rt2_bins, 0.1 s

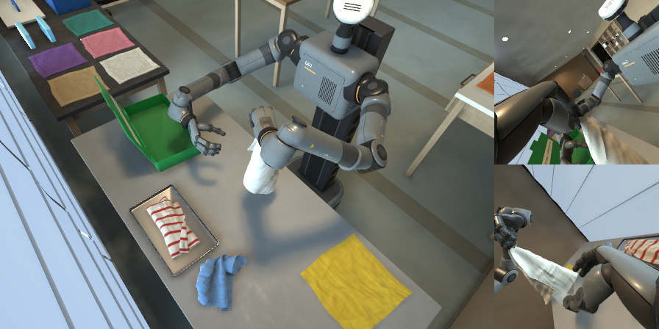R 589 -60 230, -62 77 -18, 78 63 0, 51, tips 17 13 124, 27 80 124, 6 80 125, -16 80 121. L 529 97 402, -26 -51 -82, 38 73 -57, 0, tips 13 -42 123, 23 -47 124, 6 -51 126, -13 -48 120. Base. Camera 1023 589 1106, -40 -45 -80, -77 64 3

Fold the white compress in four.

0 127 130 129 129 127 133 121 128 128 128 128 128 128 128 128 128 128 128 128 126 128 128 128 128 124 255 128 128 128 128 128 128 128 128 128 128 128 128 128 128 128
